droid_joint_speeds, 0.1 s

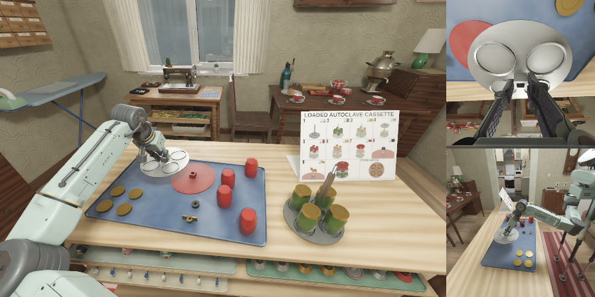R joints -77 88 70 91 -84 -82 -8, 792 288 133, 47 -4 -88, 10 100 0, 25. Torso joints 611. Base. Camera 244 7 559, 82 6 -57, 7 -100 0

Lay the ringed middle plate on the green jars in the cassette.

[0.00, 0.17, -0.13, 0.59, -0.11, -0.16, -0.64, 1.00, 0.046, 0.000, 0.000, 0.00]
